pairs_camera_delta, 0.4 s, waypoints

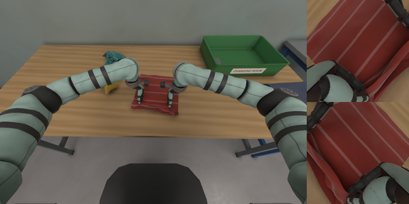R 82 17 585, -11 92 37, -2 -38 93, 0, tips 14 34 105, 19 43 106, 4 43 105. L -70 -1 599, -4 93 37, -23 35 -91, 0, tips 14 -33 105, 18 -44 106, 4 -41 105. Base. Head 0 48. Camera 534, 0 -55 -84

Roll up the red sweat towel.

R: position x=+0 y=+7 z=+6 rotation rx=+0.6 ry=+0.0 rz=+0.0 thumb thumb_x=+1 thumb_y=+23 thumb_z=-11 index index_x=-3 index_y=-16 index_z=-8 middle middle_x=+0 middle_y=-7 middle_z=-4 | L: position x=+0 y=+7 z=+5 rotation rx=+0.4 ry=+0.4 rz=-0.2 thumb thumb_x=+2 thumb_y=-24 thumb_z=-11 index index_x=-2 index_y=+17 index_z=-8 middle middle_x=+0 middle_y=+7 middle_z=-4 | base forward=+0 left=+0 turn_left=+0.0 | head pan=-0.1 tilt=+0.0
